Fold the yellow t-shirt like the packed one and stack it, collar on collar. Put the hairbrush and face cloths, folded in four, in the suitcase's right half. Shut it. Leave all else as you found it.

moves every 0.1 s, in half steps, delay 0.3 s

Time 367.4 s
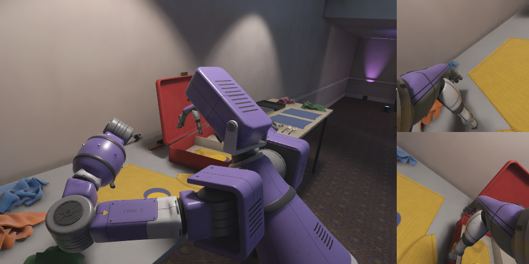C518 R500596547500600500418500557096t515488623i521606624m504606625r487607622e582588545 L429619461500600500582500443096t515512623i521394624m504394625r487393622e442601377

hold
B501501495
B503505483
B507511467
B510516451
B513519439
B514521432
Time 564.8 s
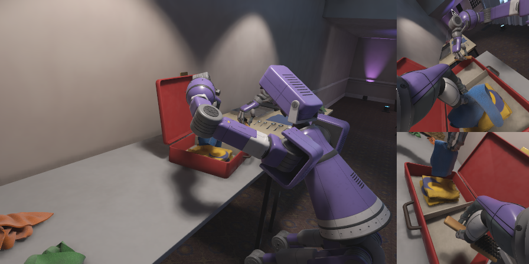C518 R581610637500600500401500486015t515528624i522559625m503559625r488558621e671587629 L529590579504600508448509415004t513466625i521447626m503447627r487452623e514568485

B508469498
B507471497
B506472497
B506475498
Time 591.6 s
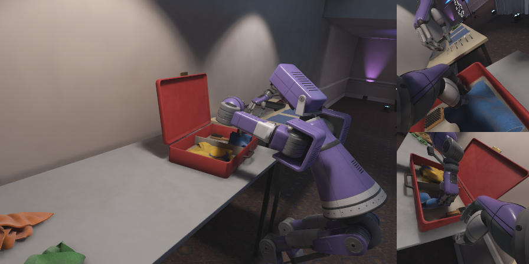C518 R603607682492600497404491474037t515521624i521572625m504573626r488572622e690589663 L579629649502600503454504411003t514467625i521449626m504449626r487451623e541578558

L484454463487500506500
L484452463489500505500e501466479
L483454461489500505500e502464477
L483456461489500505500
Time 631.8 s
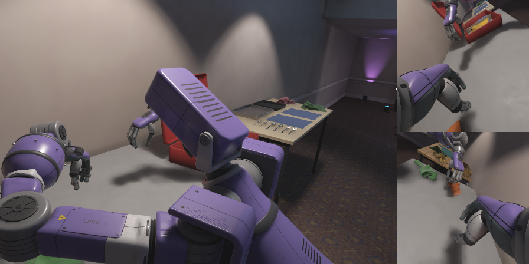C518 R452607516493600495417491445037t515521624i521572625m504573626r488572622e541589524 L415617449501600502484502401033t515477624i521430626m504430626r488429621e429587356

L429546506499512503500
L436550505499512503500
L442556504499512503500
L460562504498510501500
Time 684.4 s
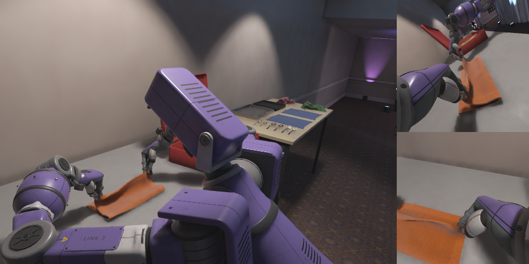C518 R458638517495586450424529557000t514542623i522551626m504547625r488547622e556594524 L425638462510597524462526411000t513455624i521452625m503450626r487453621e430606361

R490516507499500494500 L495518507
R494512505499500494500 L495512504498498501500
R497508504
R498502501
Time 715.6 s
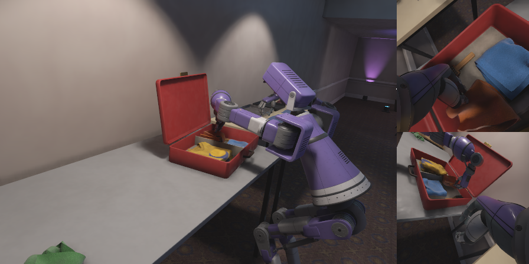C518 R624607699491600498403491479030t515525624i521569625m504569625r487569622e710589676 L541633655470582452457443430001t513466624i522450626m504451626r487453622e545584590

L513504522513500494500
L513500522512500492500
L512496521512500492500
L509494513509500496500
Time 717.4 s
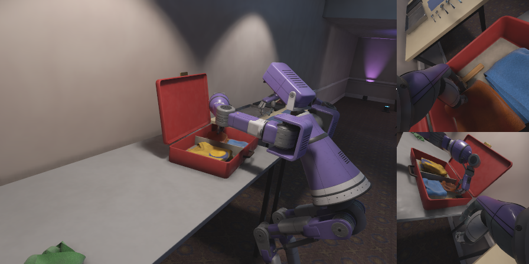C518 R624607699491600498403491479030t515525624i521569625m504569625r487569622e710589676 L546636663481593470451464421006t513464623i521442626m502443626r487441622e542589587

L499498498508500494500i500502501
L499496498506500495500
L501492502508500494500
L503482505513500494500
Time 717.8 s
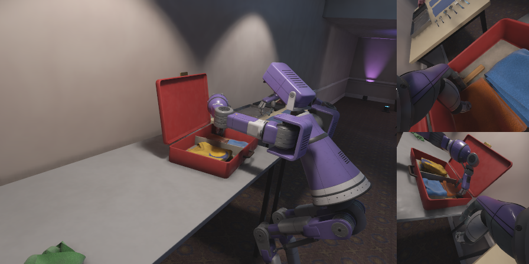C518 R624607699491600498403491479030t515525624i521569625m504569625r487569622e710589676 L546636663484596475449471419037t515479624i521427625m504428625r487429621e540589584

L504470505516500492500
L503462501515498490500
L501460497513498491500
L501460493510498493500
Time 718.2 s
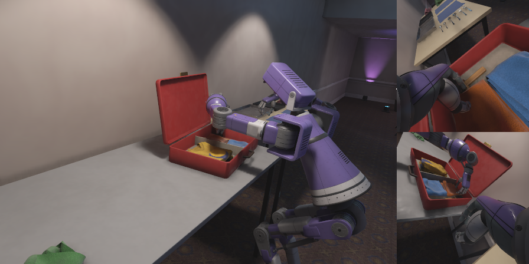C518 R624607699491600498403491479030t515525624i521569625m504569625r487569622e710589676 L546634664488598482448478417034t515478624i520429626m504429625r487428621e538590582

L500462491508498494500
L499464489506498495500
L497474490505500497500
L498482492504500498500
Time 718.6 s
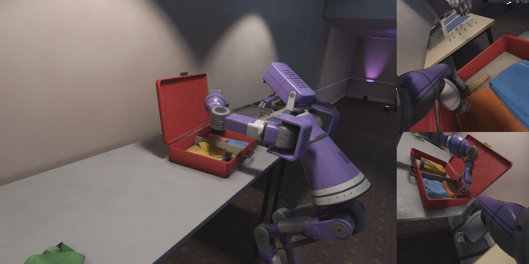C518 R624607699491600498403491479030t515525624i521569625m504569625r487569622e710589676 L547626664494599491448490415034t515478624i520429626m504429625r487428621e535589577

L500492496
hold
hold
hold
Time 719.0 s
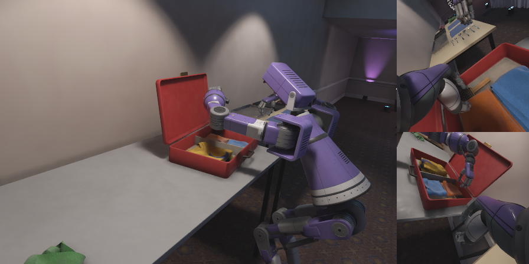C518 R624607699491600498403491479030t515525624i521569625m504569625r487569622e710589676 L547620662497600495449494414034t515478624i520429626m504429625r487428621e534588574

L499506489
L497514477502500499500
L494522465502502499500e482510460
L493528459
L496534460
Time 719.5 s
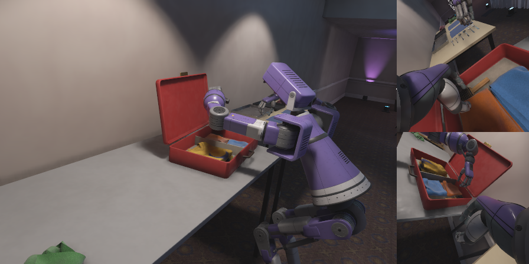C518 R624607699491600498403491479030t515525624i521569625m504569625r487569622e710589676 L547620661497600495449495414034t515478624i520429626m504429625r487428621e533588573

L497538462501502497500
L498540463503502496500
L498542463504500498500
L499542471504500498500
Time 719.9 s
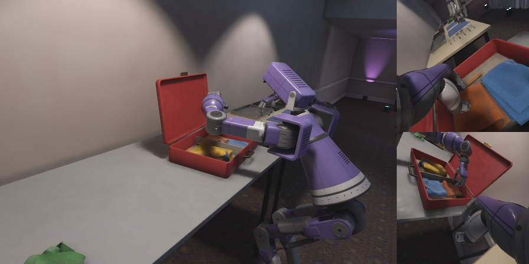C518 R624607699491600498403491479030t515525624i521569625m504569625r487569622e710589676 L546626652497600496448496415034t515478624i520429626m504429625r487428621e530591564

L499540480505500497500
L499534489
L500526496
L503514496499498498500
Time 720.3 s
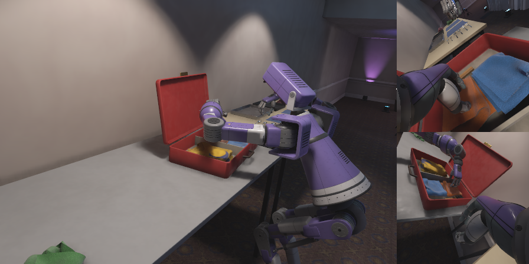C518 R624607699491600498403491479030t515525624i521569625m504569625r487569622e710589676 L546635646499600499447499415034t515478624i520429626m504429625r487428621e527597555

L505504496499496498500
L507500492500492500500
L509500491500490500500e497490484
L508500489500488500500
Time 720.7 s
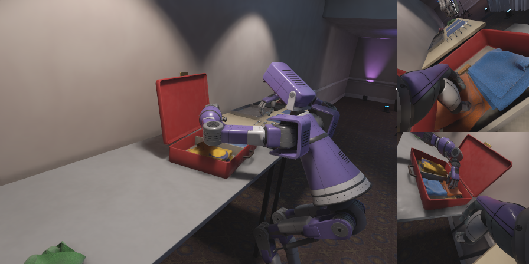C518 R624607699491600498403491479030t515525624i521569625m504569625r487569622e711589676 L546640644500600500448500414034t515478624i520429626m504429625r487428621e527601552

L508500489500488500500
L511500490500490500500
L509500491500492500500
L505500493500492500500
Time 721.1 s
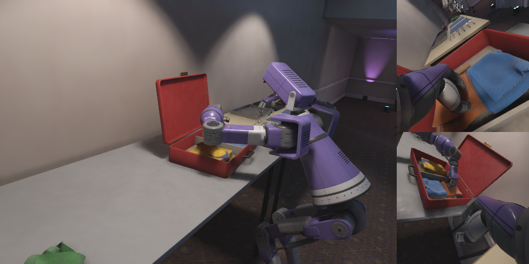C518 R624607699491600498403491479030t515525624i521569625m504569625r487569622e710589676 L548640642500600500455500411034t515478624i520429626m504429625r487428621e526600550

hold
L501500497
L502500499
hold
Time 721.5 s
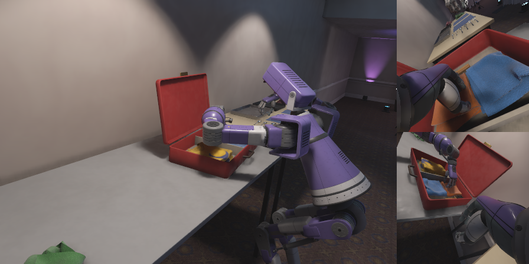C518 R624607699491600498403491479030t515525624i521569625m504569625r487569622e710589676 L549640641500600500461500408034t515478624i520429626m504429625r487428621e526599547

L500500500
hold
L500504500
L500508500
L501508497500498500500
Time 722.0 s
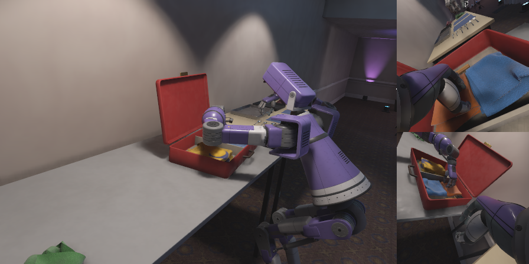C518 R624607699491600498403491479030t515525624i521569625m504569625r487569622e710589676 L549640641500600500461500408034t515478624i520429626m504429625r487428621e526599547

L504504494500494500500
L505502493500494500500
L505500493500494500500
L504500494500494500500t500500501
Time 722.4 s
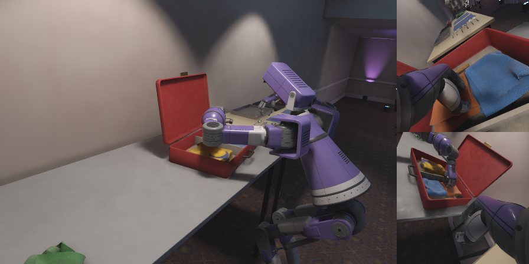C518 R624607699491600498403491479030t515525624i521569625m504569625r487569622e710589676 L550641640500600500462500408034t515478624i520429626m504429625r487428621e526600546

L505500493500494500500
L505500493500494500500
L505500491500494500500
hold
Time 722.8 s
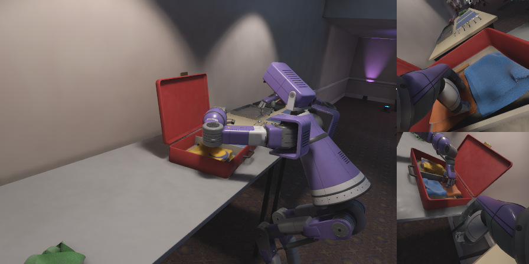C518 R624607699491600498403491479030t515525624i521569625m504569625r487569622e710589676 L551641639500600500466500406034t515478624i520429626m504429625r487428621e526600545

hold
hold
L501484502
L502466504
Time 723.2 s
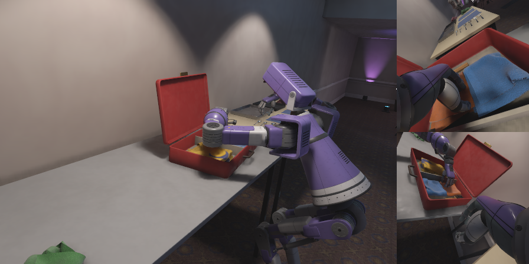C518 R624607699491600498403491479030t515525624i521569625m504569625r487569622e710589676 L551641637500600501469501405034t515478625i520429626m504429625r487428621e526599543

L499446503500502500500
L496438497500504500500e499466503
L492434488500504500500
L486436476500504500500
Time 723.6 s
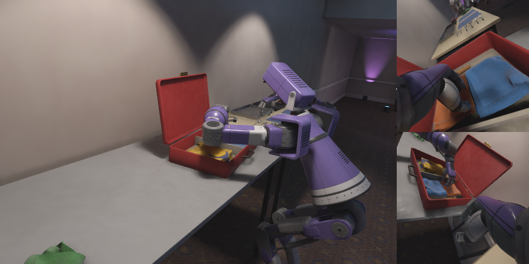C518 R624607699491600498403491479030t515525624i521569625m504569625r487569622e710589676 L552636638500600500469500405034t515478625i520429626m504429625r487428621e526598544

L479442466
L476446460500504500500
L474450457
L473452455498504501500
